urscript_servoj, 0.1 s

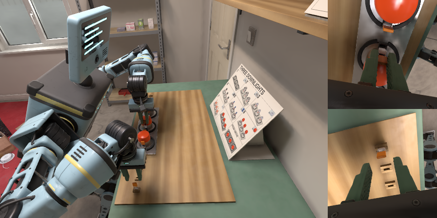R joints 145 76 -94 128 104 -99 -37, 390 -343 86, 0 0 -100, -100 -1 0, 36. L joints 147 7 -94 103 -68 84 4, 399 -44 99, 0 0 -100, -100 0 0, 15. Torso joints 286. Base. Camera 552 -724 643, -6 82 -57, 100 2 -8
servoj([2.5296, 1.3271, -1.6402, 2.2426, 1.8120, -1.7352, -0.6459]) # right
rq_move(172) # right
servoj([2.5735, 0.1242, -1.6450, 1.7989, -1.1873, 1.4667, 0.0729]) # left
rq_move(221) # left
set_torso([0.286])
set_base([0.000, 0.000, 0.0000])

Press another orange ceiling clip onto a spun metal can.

servoj([2.5263, 1.3321, -1.6408, 2.2420, 1.8045, -1.7369, -0.6513]) # right
servoj([2.5662, 0.1268, -1.6508, 1.8080, -1.1969, 1.4590, 0.0772]) # left
rq_move(255) # left
set_base([0.000, 0.000, -0.0001])
